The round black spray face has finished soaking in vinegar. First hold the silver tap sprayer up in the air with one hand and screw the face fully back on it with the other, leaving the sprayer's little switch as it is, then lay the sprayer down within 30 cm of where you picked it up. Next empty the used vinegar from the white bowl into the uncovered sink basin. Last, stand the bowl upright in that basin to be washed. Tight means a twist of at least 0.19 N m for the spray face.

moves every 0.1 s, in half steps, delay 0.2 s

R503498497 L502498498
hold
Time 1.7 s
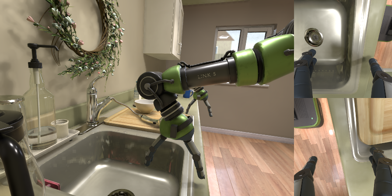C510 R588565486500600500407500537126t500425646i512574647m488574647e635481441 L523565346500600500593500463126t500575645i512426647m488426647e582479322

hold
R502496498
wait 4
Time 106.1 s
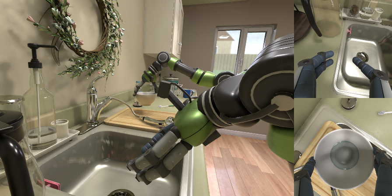C510 R501535482486594531591500542126t500425644i512576645m488576645e601509438 L502539313430570514521501598046t500532646i512469647m488469647e589568292

R494462392500476500500
R494476382500472500500
R494488372500470500500
R493498365500468500500
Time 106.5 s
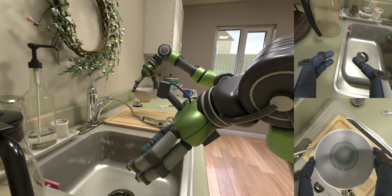C510 R499528467482594529585500552126t500425644i512576645m488576645e599511433 L501539313430570514521501598046t500532646i512469647m488469647e589568292

R491504365500466500500
R492508363500464500500
R492508363500464500500
R492508363498464500500
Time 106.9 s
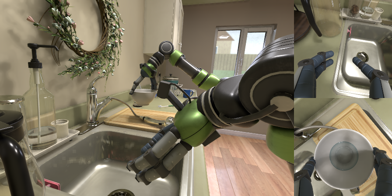C510 R497528445477594526574500567126t500425644i512576645m488576645e597516424 L501539313430570514521501598046t500532646i512469647m488469647e589568292

R492508363498464500500
R491508365498464500500
R491510365500464500500
R491510365500464500500
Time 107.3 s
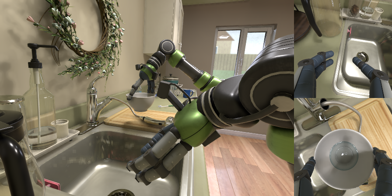C510 R495530422472594520559500581126t500425644i512576645m488576645e596519415 L501539313430570515521501598046t500532646i512469647m488469647e589568292

R491512365500464500500
R492518371501468504500
R490526381502470509500
R490538399503476515500
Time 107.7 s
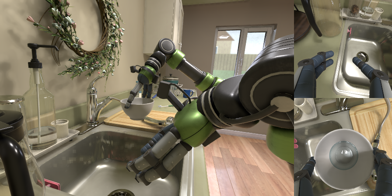C510 R492532399469594515541500591126t500425644i512576645m488576645e595519405 L501539313430570515521501598046t500532646i512469647m488469647e589568292

R488546417504480519500
R487554431505484524500
R486562442506486528500
R487566448508488530500
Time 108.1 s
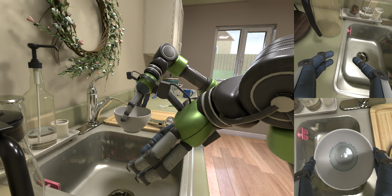C510 R490539383460591512528500596126t500425644i512576645m488576645e596523397 L501539313430570515521501598046t500532646i512469647m488469647e589568292

R486570452509490533500
R487568456508492537500
R489566459509494541500
R494556470508494545500
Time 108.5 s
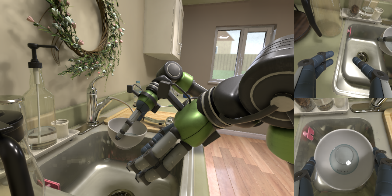C510 R486551374444582512522500598126t500425644i512576645m488576645e601534392 L501539313430570515521501598046t500532646i512469647m488469647e589568292

R498542481510496547500
R504528491510498547500
R505520497509500549500
R506510499510500547500
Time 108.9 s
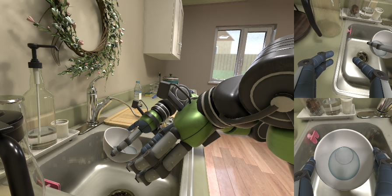C510 R484560369425565514519500598126t500425644i512576645m488576645e610548390 L501539313431570515521501598046t500532646i512469647m488469647e589568292

R506502501508500547500
R508486502508500545500
R506474501507500543500
R506462501507500541500
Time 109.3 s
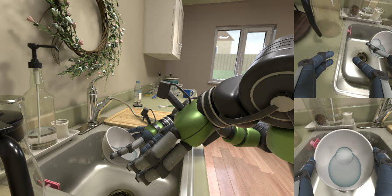C510 R484561369411542517519500598126t500425644i512576645m488576645e619558389 L501539313431570515521501598046t500532646i512469647m488469647e589568292

R504454501508500539500
R504448501508500539500
R504444501508500539500
R504442501507500541500
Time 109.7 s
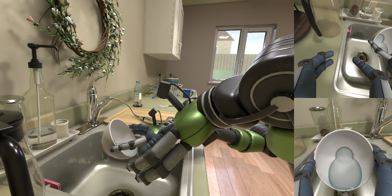C510 R484555369404521518518500598126t500425644i512576645m488576645e624563390 L501539313430570515521501598046t500532646i512469647m488469647e589568292

R506438501507500541500
R503430503507500543500
R503424503509502543500
R502420502508502545500
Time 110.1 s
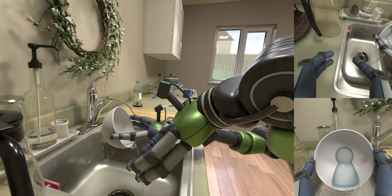C510 R484546368402498518518500598126t500425644i512576645m488576645e626564390 L501539313430570515521501598046t500532646i512469647m488469647e589568292

R503418503508500545500t500542507i500463508
R503416503510500545500
R503416503510500547500
R502416502508500545500
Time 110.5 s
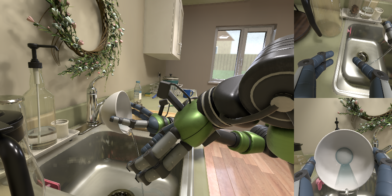C510 R484533368405474518518500598126t500425644i512576645m488576645e625563390 L501539313430570515521501598046t500532646i512469647m488469647e589568292

R503424503507502543500
R503438503507502534500
R505454503504502528500
R505470503
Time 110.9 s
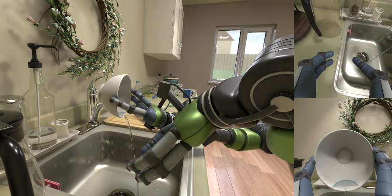C510 R484520368414451516518500598126t500425644i512576645m488576645e620559390 L501539313430570515521501598046t500532646i512469647m488469647e589568292

R505482503502500509500
hold
R504494501502500502500
hold
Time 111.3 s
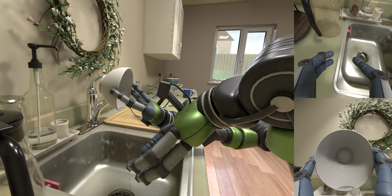C510 R484515369419443516519500598126t500425644i512576645m488576645e618557390 L501539313430570515521501598046t500532646i512469647m488469647e589568292

hold
hold
hold
hold
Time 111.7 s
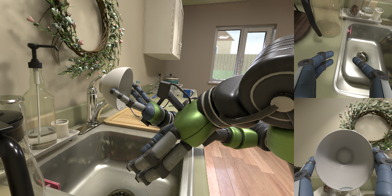C510 R484515369419443515519500598126t500425644i512576645m488576645e618557390 L501539313430570515521501598046t500532646i512469647m488469647e589568292

R503494503
hold
hold
hold
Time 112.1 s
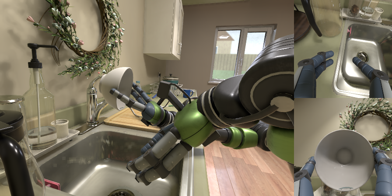C510 R484515369419443515519500598126t500425644i512576645m488576645e618557390 L501539313430570515521501598046t500532646i512469647m488469647e589568292

R506508501499500494500
R506526501498500483500
R506552499493498468500
R506572499491500457500
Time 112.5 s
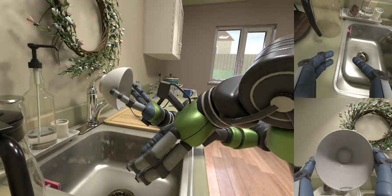C510 R484516369418445515519500598126t500425644i512576645m488576645e618557390 L501539313430570515521501598046t500532646i512469647m488469647e589568292

R508586502489500448500
R507594504490502444500
R507600506488502442500
R505604505487502440500
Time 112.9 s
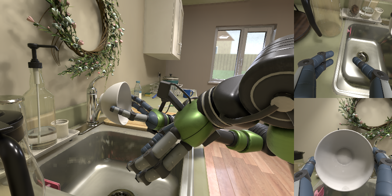C510 R484529368407467517518499598126t500425644i512576645m488576645e623561390 L501539313430570515521501598046t500532646i512469647m488469647e589568292

R503604505486502435500
R503596505487502431500
R505588505485504429500
R509578506485506431500
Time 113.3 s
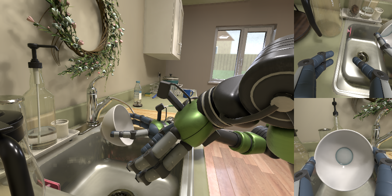C510 R484547368402502518518500598126t500425644i512576645m488576645e626564390 L501539313430570515521501598046t500532646i512469647m488469647e589568292

R521564507482512434500
R531548507479518440500
R542536505476524441500
R548528507475528445500
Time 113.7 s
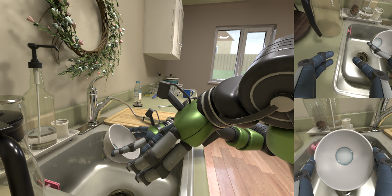C510 R485561369411541519522501598126t500425644i512576645m488576645e622561389 L501539313430570515521501598046t500532646i512469647m488469647e589568292

R550524505477530446500
R550526505477532446500
R548524505477532448500
R548526507477532448500
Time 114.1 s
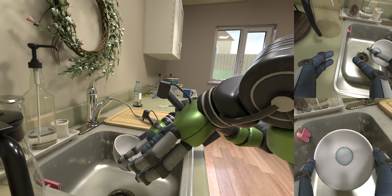C510 R493568370432569524537505593126t500425644i512576645m488576645e619558388 L501539313430570515521501598046t500532646i512469647m488469647e589568292

R546532506478528452500
R539542507479524456500
R530562505485518466500
R520578504491512477500
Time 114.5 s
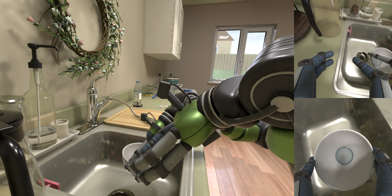C510 R501574371459588524554503584126t500425644i512576645m488576645e615553387 L501539313430570515521501598046t500532646i512469647m488469647e589568292

R512588503
R508590502
R506574501
R504556501
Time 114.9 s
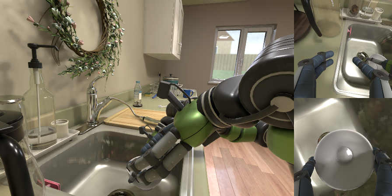C510 R504587371473594521560500580126t500425644i512576645m488576645e614552388 L501539313430570515521501598046t500532646i512469647m488469647e589568292

R504538501
R504528501
R504516501
hold
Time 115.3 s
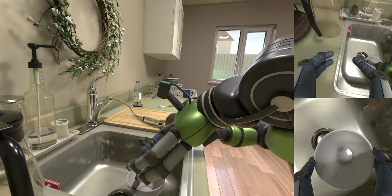C510 R504597371473594521560500580126t500425644i512576645m488576645e615554388 L501539313430570515521501598046t500532646i512469647m488469647e589568292

hold
hold
hold
R502502502t500523506i500480506m500482506
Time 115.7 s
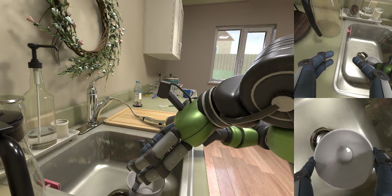C510 R504598371472594521560500580126t500425644i512576645m488576645e616554388 L502539313430570515521501598046t500532646i512469647m488469647e589568292

Rt500502501i500498501m500498501
Rt500499500i500501499m500501500
Rt500498500i500503498m500502499
Rt500498500i500503498m500503499
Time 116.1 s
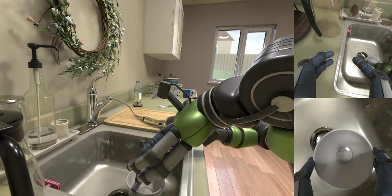C510 R504599371472594521560500580126t500422643i512577645m488577645e616554388 L501539313430570515521501598046t500532646i512469647m488469647e589568292

Rt500494497i500507496m500506497
Rt500487491i500514491m500513491
Ri500510493m500510492
Rt500494495i500505496m500506495
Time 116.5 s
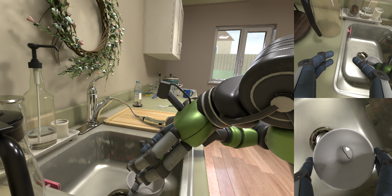C510 R504599371472594521560500580126t500417642i512582642m488582643e616554388 L501539313430570515521501598046t500532646i512469647m488469647e589568292

hold
Rt500501501
hold
hold
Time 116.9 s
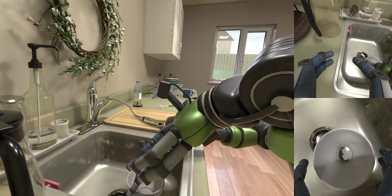C510 R504599371472594521560500580126t500409635i512589637m488590636e615554388 L501539313430570515521501598046t500532646i512469647m488469647e589568292

hold
hold
Rm500499501
R504490499
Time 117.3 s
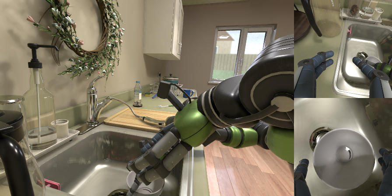C510 R504599371472594521560500580126t500409636i512589637m488590636e615554388 L501539313430570515521501598046t500532646i512469647m488469647e589568292

R510474494
R514456491
R519446490
R519440490
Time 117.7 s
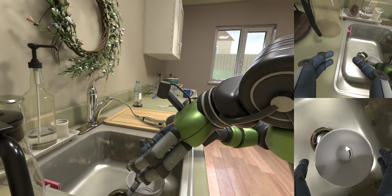C510 R505597371472594521560500580126t500409636i512589637m488589637e616554388 L501539313430570515521501598046t500532646i512469647m488469647e589568292

R519438490
R518430494
R517416498
R518400504
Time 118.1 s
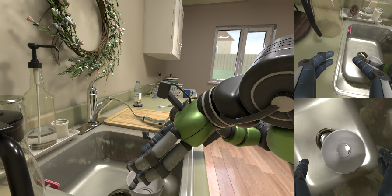C510 R507587369472594521560500580126t500409636i512589637m488589637e616555387 L501539313430570515521501598046t500532646i512469647m488469647e589568292

R517388508
R516382510
R516382512
R514394509
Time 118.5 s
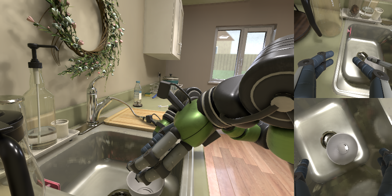C510 R510571369472594521560500580126t500409636i512589637m488589637e615553387 L501539313430570515521501598046t500532646i512469647m488469647e589568292

R512414509
R509440506
R505466503
hold
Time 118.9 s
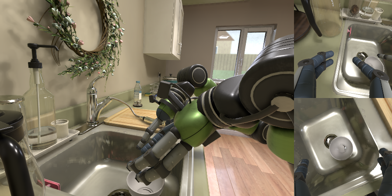C510 R512555371472594521560500580126t500409636i512589637m488589637e611548386 L501539313430570515521501598046t500532646i512469647m488469647e589568292

hold
hold
hold
hold
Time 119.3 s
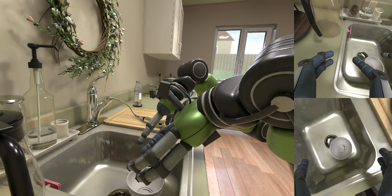C510 R512552371472594521560500580126t500409636i512589637m488589637e609546386 L501539313430570515521501598046t500532646i512469647m488469647e589568292

hold
R502500500
hold
hold
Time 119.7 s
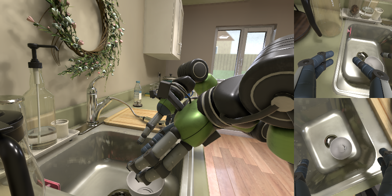C510 R512552371472594521560500580126t500409636i512589637m488589637e609546386 L501539313430570515521501598046t500532646i512469647m488469647e589568292

hold
hold
hold
hold
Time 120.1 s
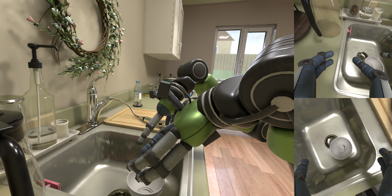C510 R512552371472594521560500580126t500409636i512589637m488589637e609546386 L501539313430570515521501598046t500532646i512469647m488469647e589568292

hold
hold
hold
hold
